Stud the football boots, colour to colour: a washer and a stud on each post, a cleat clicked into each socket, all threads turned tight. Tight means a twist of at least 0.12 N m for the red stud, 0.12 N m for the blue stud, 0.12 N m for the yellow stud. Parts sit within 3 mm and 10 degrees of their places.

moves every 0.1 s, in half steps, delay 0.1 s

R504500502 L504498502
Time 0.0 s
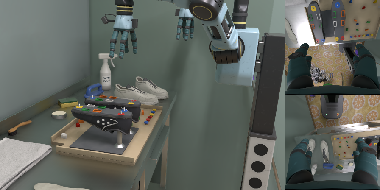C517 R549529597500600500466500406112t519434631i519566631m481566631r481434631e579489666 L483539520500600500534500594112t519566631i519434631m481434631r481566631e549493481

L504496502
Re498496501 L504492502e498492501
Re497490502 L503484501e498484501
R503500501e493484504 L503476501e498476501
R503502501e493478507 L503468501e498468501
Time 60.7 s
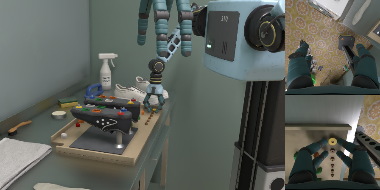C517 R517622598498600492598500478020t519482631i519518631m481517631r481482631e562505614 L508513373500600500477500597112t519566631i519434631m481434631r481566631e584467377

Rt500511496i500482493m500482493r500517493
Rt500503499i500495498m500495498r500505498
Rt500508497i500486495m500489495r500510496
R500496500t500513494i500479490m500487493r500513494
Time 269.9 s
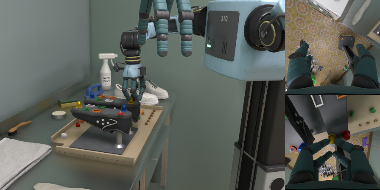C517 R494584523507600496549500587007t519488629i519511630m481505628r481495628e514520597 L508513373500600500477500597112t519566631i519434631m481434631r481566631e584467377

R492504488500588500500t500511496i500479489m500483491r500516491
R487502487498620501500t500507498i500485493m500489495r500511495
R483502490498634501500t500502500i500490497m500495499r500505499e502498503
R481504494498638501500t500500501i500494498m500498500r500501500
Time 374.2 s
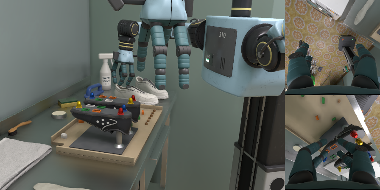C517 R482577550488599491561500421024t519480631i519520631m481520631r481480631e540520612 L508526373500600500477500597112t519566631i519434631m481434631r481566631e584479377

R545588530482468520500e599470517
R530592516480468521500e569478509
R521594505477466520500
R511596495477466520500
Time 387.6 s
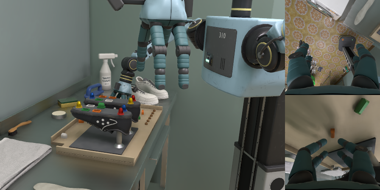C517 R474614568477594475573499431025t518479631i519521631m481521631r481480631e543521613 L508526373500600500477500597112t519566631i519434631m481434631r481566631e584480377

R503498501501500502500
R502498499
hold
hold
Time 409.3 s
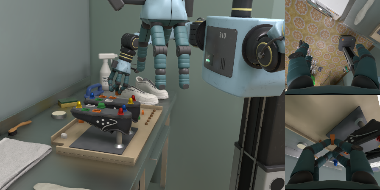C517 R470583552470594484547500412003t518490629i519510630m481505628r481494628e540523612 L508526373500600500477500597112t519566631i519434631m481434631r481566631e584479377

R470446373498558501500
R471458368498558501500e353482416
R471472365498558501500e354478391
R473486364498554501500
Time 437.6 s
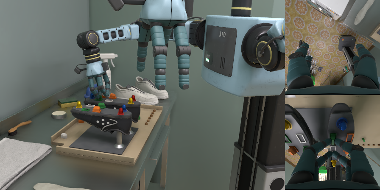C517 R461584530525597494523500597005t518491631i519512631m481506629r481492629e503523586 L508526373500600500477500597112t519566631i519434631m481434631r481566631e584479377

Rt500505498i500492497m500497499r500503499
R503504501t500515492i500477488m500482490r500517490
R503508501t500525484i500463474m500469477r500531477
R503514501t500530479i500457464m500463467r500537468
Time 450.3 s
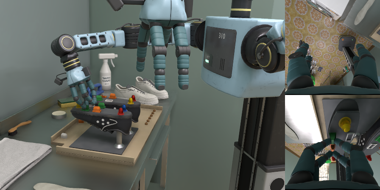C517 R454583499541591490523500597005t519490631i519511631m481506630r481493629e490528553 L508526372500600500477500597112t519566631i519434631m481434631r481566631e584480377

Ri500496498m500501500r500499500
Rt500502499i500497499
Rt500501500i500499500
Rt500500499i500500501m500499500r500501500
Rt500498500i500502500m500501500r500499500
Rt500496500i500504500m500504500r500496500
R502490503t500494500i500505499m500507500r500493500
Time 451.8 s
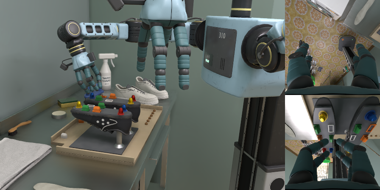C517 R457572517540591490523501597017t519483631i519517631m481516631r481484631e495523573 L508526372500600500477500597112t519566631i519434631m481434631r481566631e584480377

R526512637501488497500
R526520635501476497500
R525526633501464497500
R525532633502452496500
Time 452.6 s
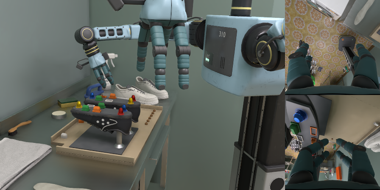C517 R464580561544590506485501599017t519483631i519517631m481516631r481484631e509525594 L508526373500600500477500597112t519566631i519434631m481434631r481566631e584479376

R521552624502434496500e534502532
R520556622503432498500e537500533
R519560620503432498500
R518564619503434498500
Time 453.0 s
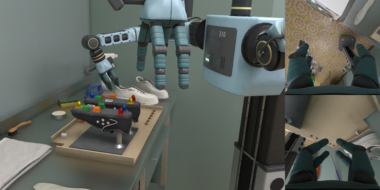C517 R467589582540589523450501586017t519483631i519517631m481516631r481483631e516525599 L508526373500600500477500597112t519566631i519434631m481434631r481566631e584479376

R518568616505434497500
R519572613505436497500
R516574610504438499500
R515570601503444501500
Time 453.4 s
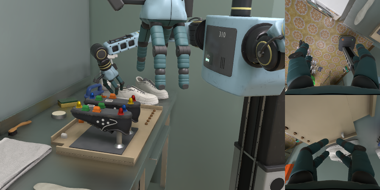C517 R470600602531588537422501562017t519483631i519517631m481516631r481483631e523527604 L508526373500600500477500597112t519566631i519434631m481434631r481566631e584479376

R512564586503452501500
R511556570503462501500
R509546557503470501500
R507534539503480501500
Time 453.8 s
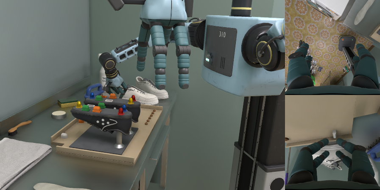C517 R471611616520587545408500540017t519483631i519517631m481516631r481483631e527528606 L508526373500600500477500597112t519566631i519434631m481434631r481566631e584479377

R506518523
hold
hold
hold
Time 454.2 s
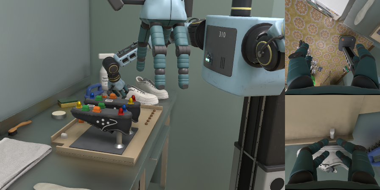C517 R472614620517587547406500534017t519483631i519517631m481516631r481483631e528528607 L508526373500600500477500597112t519566631i519434631m481434631r481566631e584479377

hold
hold
hold
R501498497
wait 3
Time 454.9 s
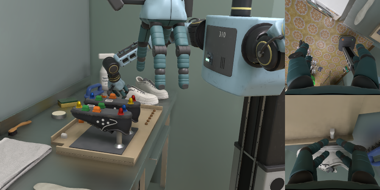C517 R472614620517587547406500534017t519483631i519517631m481516631r481483631e528528607 L508526373500600500477500597112t519566631i519434631m481434631r481566631e584479377

hold
R503506498498498501500
R505514497
R505520497
R503520498
R502518499
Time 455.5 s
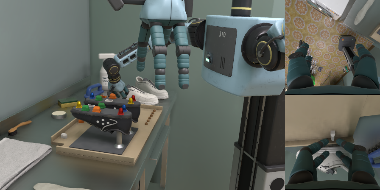C517 R472617620516587547406500533017t519483631i519517631m481516631r481483631e527529606 L508526373500600500477500597112t519566631i519434631m481434631r481566631e584479377

R502514499
hold
hold
hold
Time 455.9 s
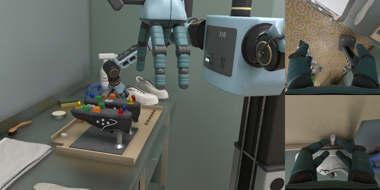C517 R472619620516587547406500533017t519483631i519517631m481516631r481483631e526529606 L508526373500600500477500597112t519566631i519434631m481434631r481566631e584479377

hold
Rt500504500i500495500m500496500r500504500
R503498501502498499500
Rt500504500i500495500m500496500r500504500
R502498499500500500500t500500501i500499500m500499500r500501500
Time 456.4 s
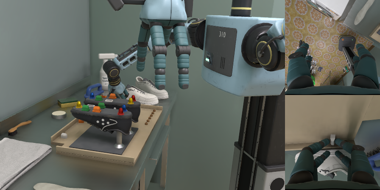C517 R472619620516587547405500532009t519487631i519513631m481513631r481487631e526529606 L508526373500600500477500597112t519566631i519434631m481434631r481566631e584479377

Rt500508497i500487495m500487495r500513495
Rt500519490i500472483m500472484r500528484
Rt500525484i500464474m500465475r500534475
R503498501t500521488i500468479m500474482r500526482
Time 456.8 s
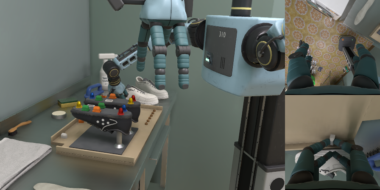C517 R472619620516587547405500533004t519490629i519510630m481505628r481495628e526529606 L508526373500600500477500597112t519566631i519434631m481434631r481566631e584479377

R503488501r500525483
R503478498t500520490
R502460489500496500500
R500444476500490500500m500475483
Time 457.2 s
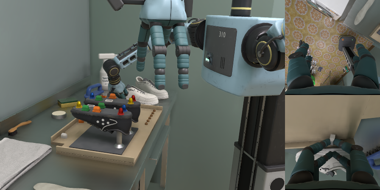C517 R472616619516587547405500532004t519490630i519510630m481505628r481495627e528528607 L508526373500600500477500597112t519566631i519434631m481434631r481566631e584479377

R499424455500476500500
R497410435500460500500t500520490i500470481m500475484r500524485
R497402420502448499500
R497402410502440499500
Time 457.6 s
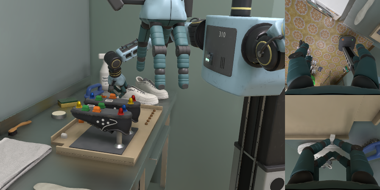C517 R471602610506587549401500513004t519490630i519510630m481505628r481495628e533525609 L508526373500600500477500597112t519566631i519434631m481434631r481566631e584479377

R496406401502434499500t500519490m500476484
R495410397500432500500i500471482m500477485r500523485
R495416392500428500500t500518491i500472483m500478486r500522486
R495422390500428500500
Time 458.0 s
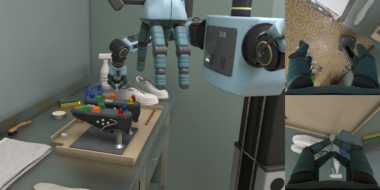C517 R469587593487587548403500475004t519490630i519510630m481505628r481495628e537523611 L508526373500600500477500597112t519566631i519434631m481434631r481566631e584479377

R493430384500428500500
R494438381500428500500
R493448376500428500500
R494458374500428500500
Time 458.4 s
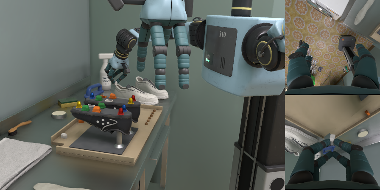C517 R467576573468586539422500438004t519490630i519510630m481505628r481495628e534522610 L508526373500600500477500597112t519566631i519434631m481434631r481566631e584479377

R496470370500430500500e448496477 Le500500500
R497482367499432498500
R497496367500436500500
R497512371500440500500
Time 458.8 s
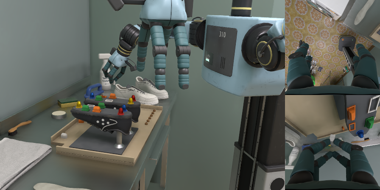C517 R466573551456586525452500413004t519490630i519510630m481505628r481495628e525522606 L508526373500600500477500597112t519566631i519434631m481434631r481566631e584479377

R499526385500448500500
R500534403499458498500
R501536427497474499500
R501532448497486499500
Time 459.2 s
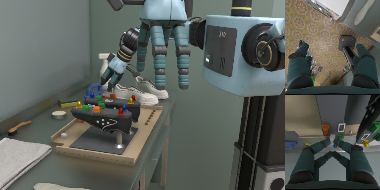C517 R465577533452587513475501403004t519490630i519510630m481505628r481495628e515524599 L508526372500600500477500597112t519566631i519434631m481434631r481566631e584479377

R503520472
Rt500517492m500479487r500521487
hold
R503500501
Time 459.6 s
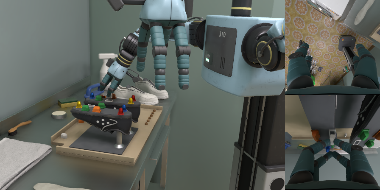C517 R465580529451587511478500403004t519489630i519510630m481505628r481495628e513525597 L508526373500600500477500597112t519566631i519434631m481434631r481566631e584479376

hold
hold
Ri500473484
hold
hold
R502500503
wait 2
R501498502
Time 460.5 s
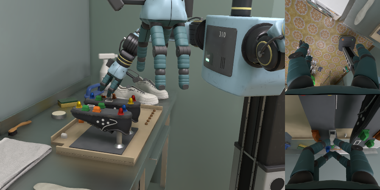C517 R465580530451587511478500403004t519489630i519510630m481505628r481495628e513525597 L508526373500600500477500597112t519566631i519434631m481434631r481566631e584479377

Rt500516492m500480487
hold
R501502502
R502508503t500517492m500479487
R502514503
R502514503
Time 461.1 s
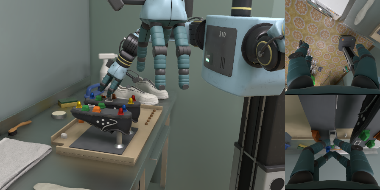C517 R465581530451587511478500403004t519489630i519510630m481505628r481495628e513525597 L508526373500600500477500597112t519566631i519434631m481434631r481566631e584479377

R501512502
R503510501
hold
R503504501
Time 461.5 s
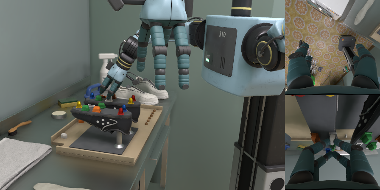C517 R465583530451587511478500403004t519490630i519510630m481505628r481495628e513526597 L508526373500600500477500597112t519566631i519434631m481434631r481566631e584479377

hold
hold
R501496502
R501494502
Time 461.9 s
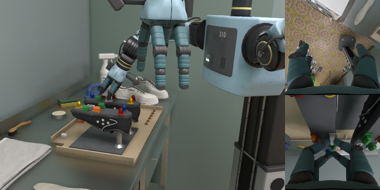C517 R465583530451587511478500403004t519490630i519510630m481505628r481495628e513526597 L508526373500600500477500597112t519566631i519434631m481434631r481566631e584479377

R501488502
R504486502
R504486502
R503488501
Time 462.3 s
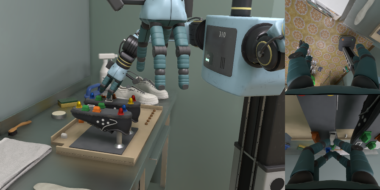C517 R465581530451587511478500403004t519489630i519510630m481505628r481495628e513525597 L508526373500600500477500597112t519566631i519434631m481434631r481566631e584479376

hold
R500494500
hold
hold
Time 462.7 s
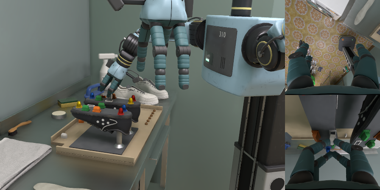C517 R465580530451587511478500403004t519489630i519510630m481505628r481495628e513525597 L508526373500600500477500597112t519566631i519434631m481434631r481566631e584479377

hold
R504504502
R504510502
R504512502
R503512501e496494498
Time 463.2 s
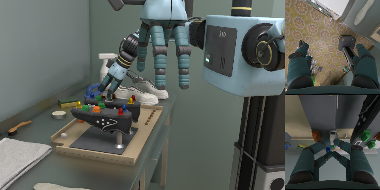C517 R465582530451587511478500403004t519489630i519510630m481505628r481495628e513526597 L508526373500600500477500597112t519566631i519434631m481434631r481566631e584479377

R503510501e496496493
R501508502501500502500
hold
hold
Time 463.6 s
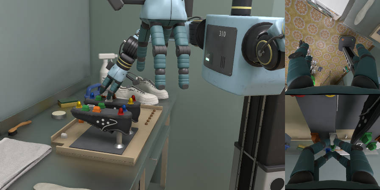C517 R465583530451586511478500403004t519490630i519510630m481505628r481495628e513525597 L508526372500600500477500597112t519566631i519434631m481434631r481566631e584479376

hold
hold
hold
R503498501
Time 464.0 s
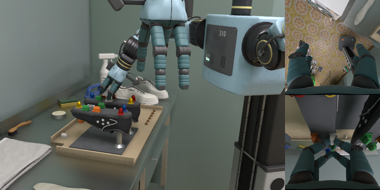C517 R465583530451586511478500403004t519490630i519510630m481505628r481495628e513525597 L508526372500600500477500597112t519566631i519434631m481434631r481566631e584479376

R503494501
R504490502
R502486503
R504486502
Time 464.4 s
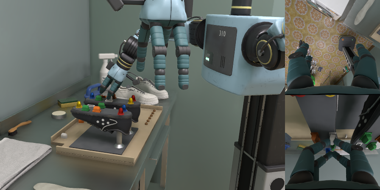C517 R465582530451586511478500403004t519490630i519510630m481505628r481495628e513525597 L508526373500600500477500597112t519566631i519434631m481434631r481566631e584479376

R503486501
hold
hold
hold
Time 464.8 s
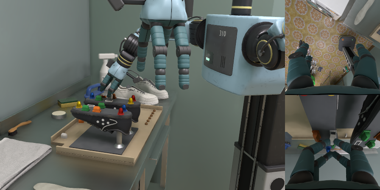C517 R465580530451586511478500403004t519490630i519510630m481505628r481495628e513524597 L508526373500600500477500597112t519566631i519434631m481434631r481566631e584479376

hold
R501504502
R500510500
R500512500
R500510500
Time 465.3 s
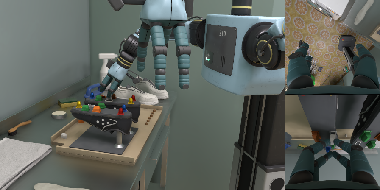C517 R465582530451586511478500403004t519490630i519510630m481505628r481495628e513525597 L508526373500600500477500597112t519566631i519434631m481434631r481566631e584479376

R501510502
R504508502
R504506502t500516493m500480488r500520488
hold
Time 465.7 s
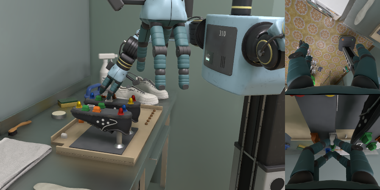C517 R465583530451586511478500403004t519489630i519510630m481505628r481495628e513525597 L508526372500600500477500597112t519566631i519434631m481434631r481566631e584479376

hold
R501498502
R501494502
R501490502t500515493i500474485m500481489r500519489
R501486502
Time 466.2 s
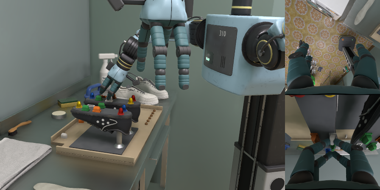C517 R465583530451586511478500403004t519489630i519510630m481505628r481495628e513525597 L508526372500600500477500597112t519566631i519434631m481434631r481566631e584479376

R501486502
R503486501t500514493i500475485m500482489r500518489
Ri500476486r500518490
hold
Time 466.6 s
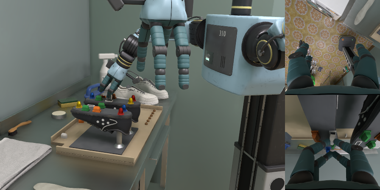C517 R465581530451586511478500403004t519489630i519510630m481505628r481495628e513524597 L508526373500600500477500597112t519566631i519434631m481434631r481566631e584479376

Rt500515493i500475485r500518489
hold
Ri500474484m500481488r500519488
hold
R502502503
R504508502499500498500
R504512502
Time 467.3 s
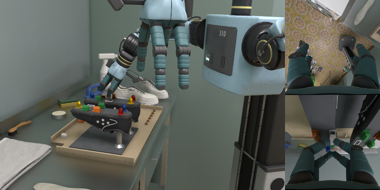C517 R465581530451586511478500403004t519489630i519510630m481505628r481495628e513525597 L508526373500600500477500597112t519566631i519434631m481434631r481566631e584479376

R504512502
R501510502500502500500
R501510502
R503508501
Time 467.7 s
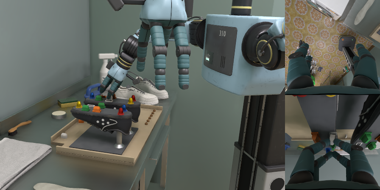C517 R465583530452587511477500403004t519489630i519510630m481505628r481495628e513525597 L508526373500600500477500597112t519566631i519434631m481434631r481566631e584479376

hold
hold
R502502503
hold
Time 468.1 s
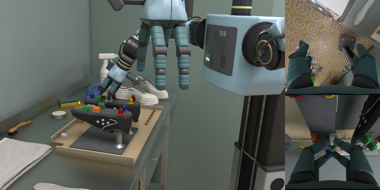C517 R465583530451587511477500403004t518489630i519510630m481505628r481495628e513525597 L508526372500600500477500597112t519566631i519434631m481434631r481566631e584479376

hold
R502498503
R502494503
R502490503
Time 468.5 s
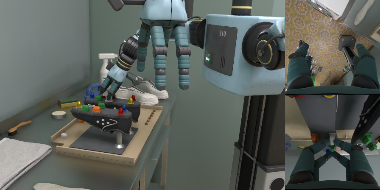C517 R465583530452587511477500403004t518489630i519510630m481505628r481495628e513525597 L508526372500600500477500597112t519566631i519434631m481434631r481566631e584479376

R502488503
R504486502
R503488501
hold
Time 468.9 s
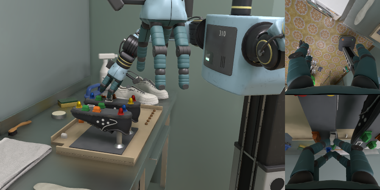C517 R465581530452587512477500403004t519489630i519510630m481505628r481495628e513525597 L508526373500600500477500597112t519566631i519434631m481434631r481566631e584479376

hold
hold
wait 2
R503502501
R503506501
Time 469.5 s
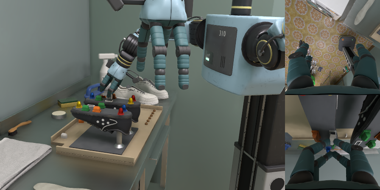C517 R465581530452587511477500403004t519489630i519510630m481505628r481495628e513525597 L508526373500600500477500597112t519566631i519434631m481434631r481566631e584479376

R503508501
R501510502
R501510502
R501510502
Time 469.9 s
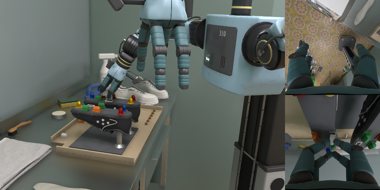C517 R465582530452587511477500403004t519489630i519510630m481505628r481495628e513525597 L508526373500600500477500597112t519566631i519434631m481434631r481566631e584479376

hold
hold
hold
R502498503
